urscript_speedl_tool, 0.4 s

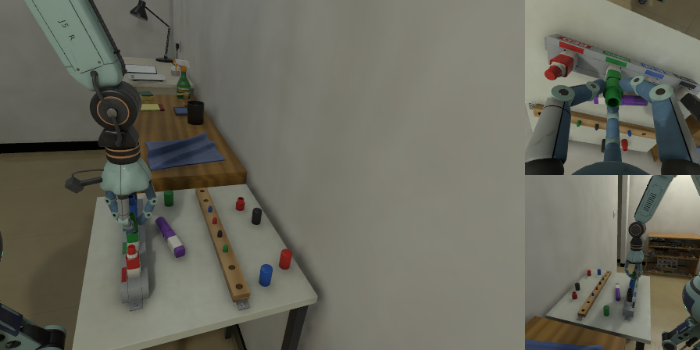R -234 413 525, 1 100 0, -16 0 99, 20, tips 0 -18 146, 18 8 146, -14 9 146. Base. Camera 519, 5 46 89, 99 -11 0

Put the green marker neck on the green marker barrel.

speedl(in_tool([0.002, -0.004, 0.000, 0.01, 0.00, 2.18]), a=5)
rq_move(245)
set_thumb([0.000, 0.000, 0.000])
set_index([-0.001, 0.003, -0.001])
set_middle([-0.002, 0.002, -0.001])
set_base([0.000, 0.000, 0.000])
